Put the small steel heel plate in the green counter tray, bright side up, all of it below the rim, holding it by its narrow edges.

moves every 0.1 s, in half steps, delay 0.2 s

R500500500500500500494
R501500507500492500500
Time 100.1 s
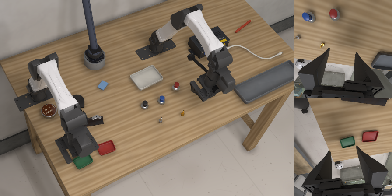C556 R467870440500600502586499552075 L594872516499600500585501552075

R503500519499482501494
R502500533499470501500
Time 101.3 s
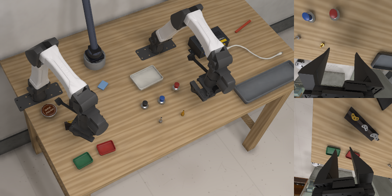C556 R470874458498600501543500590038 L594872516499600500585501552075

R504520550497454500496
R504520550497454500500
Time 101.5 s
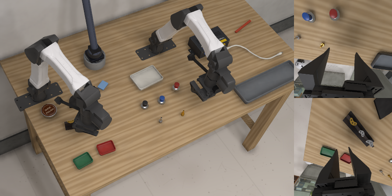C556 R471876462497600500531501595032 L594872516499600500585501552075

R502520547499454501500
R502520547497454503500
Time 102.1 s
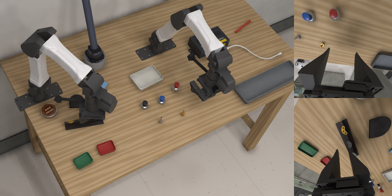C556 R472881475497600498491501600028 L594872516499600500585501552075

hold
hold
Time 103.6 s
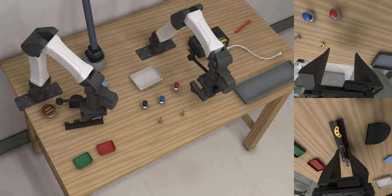C556 R472889479497600500480500598025 L594872516499600500585501552075

R499510501
hold
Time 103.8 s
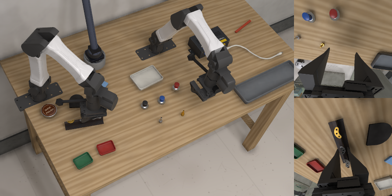C556 R472890479497600500480500598025 L594872516499600500585501552075

hold
R499506501
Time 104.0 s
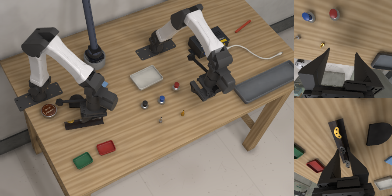C556 R472890479497600500480500598025 L594872516499600500585501552075

R499504501
hold
R500504500
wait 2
R500502500500500500485
hold
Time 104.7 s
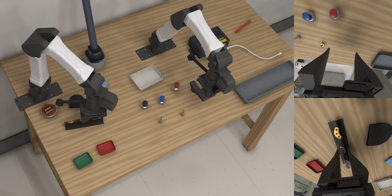C556 R472890479497600500481499598025 L594872516499600500585501552075

hold
R500502500500502500496
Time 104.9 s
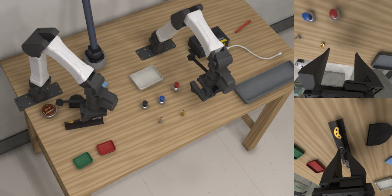C556 R472890479497600500480500598013 L594872516499600500585501552075

hold
hold
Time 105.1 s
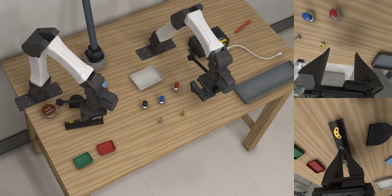C556 R472890479497600500480500598013 L594872516499600500585501552075

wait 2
R500486494
R502468485499498499500
R505456461500492500500
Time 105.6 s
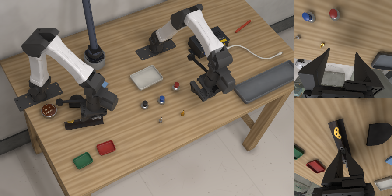C556 R472890480497600500481500598013 L594872516499600500585501552075

R507456432501484499500
R509466401501476501500
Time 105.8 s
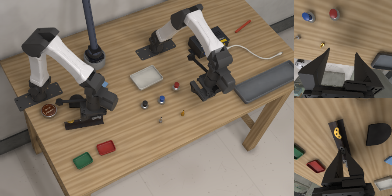C556 R472889479496600500480499598013 L594872516499600500585501552075

R507482379501470501500
R505498367503466503500
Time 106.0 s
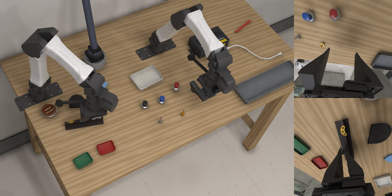C556 R473884474496600500477499597013 L594872516499600500585501552075

R504510363501466501500
R505522370500468500500
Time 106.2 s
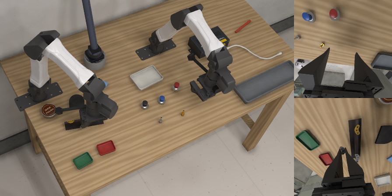C556 R474882465496600500468499595012 L594872516499600500585501552075

R505528383500470500500
R504530408500476500500
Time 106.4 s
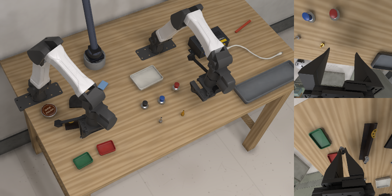C556 R474883453496600500459499591012 L594872516499600500585501552075

R504528432499484499500
R502520458499490499500
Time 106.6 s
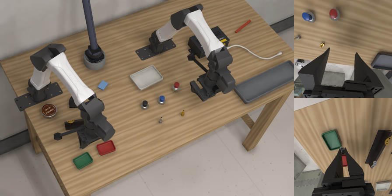C556 R475885443496600500450498587012 L594872516499600500585501552075

R503512476
hold
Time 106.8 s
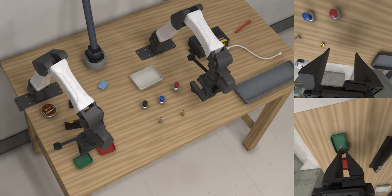C556 R475887437497600500445498584013 L594872516499600500585501552075

hold
hold
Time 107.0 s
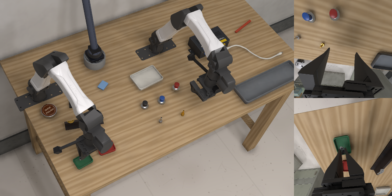C556 R475889436497600500444498583013 L594872516499600500585501552075

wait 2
R501514499499500501500
R501524504500500503500
R500536508
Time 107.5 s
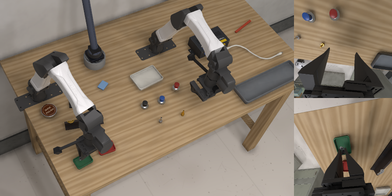C556 R475889436497600500444499583013 L594872516499600500585501552075

R498542510
R498540507501500504500
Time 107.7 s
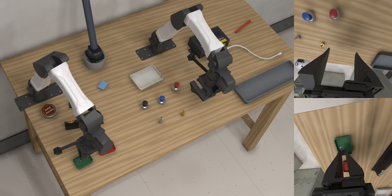C556 R476890435497600499444499583013 L594872516499600500585501552075

R500536503
R500530503
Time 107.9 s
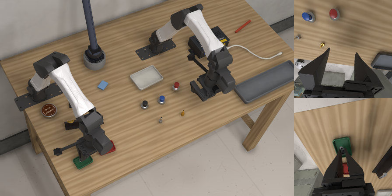C556 R475893436497600499444499583013 L594872516499600500585501552075

R500524503
hold
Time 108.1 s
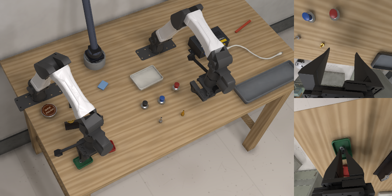C556 R476895436496600499444499583013 L594872516499600500585501552075

hold
R499512501500500503510
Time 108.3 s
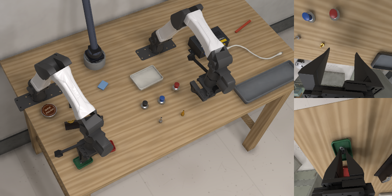C556 R476896436496600499444499583013 L594872516499600500585501552075

R499512501500500503509
hold
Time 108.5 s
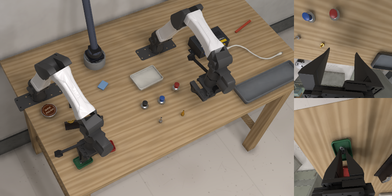C556 R476896436496600499444499583013 L594872516499600500585501552075

hold
R498510504
R497492503501500501500
R499470501500500500503
R499442501
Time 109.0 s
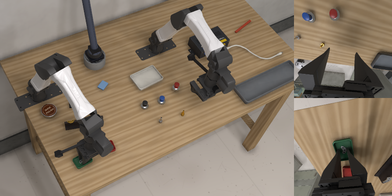C556 R476896436496600499444499583022 L594872516499600500585501552075

R504416496497500497510
R507398493
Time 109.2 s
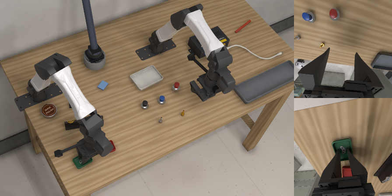C556 R475895436495600500444497583025 L594872516499600500585501552075

R507398493495500494506
R506414498
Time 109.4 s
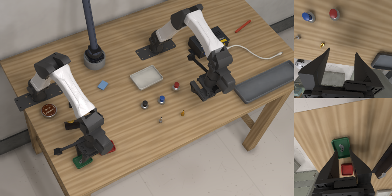C556 R475891437495600501444496583035 L594872516499600500585501552075

R504434502
R501458501499500499500
